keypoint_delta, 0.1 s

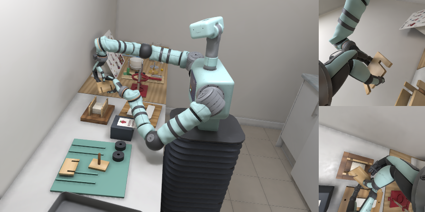R -240 635 1354, 43 85 -32, -68 53 50, 24, tips 13 21 104, 18 57 106, 4 58 105. L -208 665 1354, -78 50 38, 32 83 -46, 58, tips 17 -9 105, 19 -84 106, 3 -75 106. Base. Camera 1710, 6 48 87, 99 -13 0

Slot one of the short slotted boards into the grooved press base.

R503508496504497499498502504t500499500i500500500m500500500 L500500500496487507505512494t498485499i500498500m501513498 B500500500
